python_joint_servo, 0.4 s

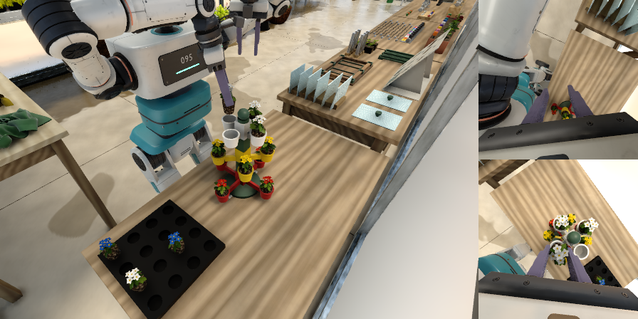R joints 133 23 -94 115 -58 76 45, 330 -2 369, 17 17 -97, 71 -71 0, 42. L joints 132 67 -72 132 -35 115 -158, 199 260 408, 0 0 -100, 86 51 0, 50. Torso joints 324. Base. Camera 787 -501 749, -46 56 -69, 77 64 0
right.servo_j([2.325, 0.406, -1.641, 2.008, -1.020, 1.330, 0.790])
right.gripper.move(0.042)
left.servo_j([2.306, 1.171, -1.265, 2.311, -0.612, 2.011, -2.753])
left.gripper.move(0.050)
torso.move(0.324)
base.move(0.000, 0.000, 0.000)

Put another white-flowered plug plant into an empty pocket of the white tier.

right.servo_j([2.316, 0.409, -1.647, 2.023, -1.034, 1.315, 0.797])
right.gripper.move(0.040)
left.servo_j([2.306, 1.172, -1.265, 2.311, -0.612, 2.011, -2.754])
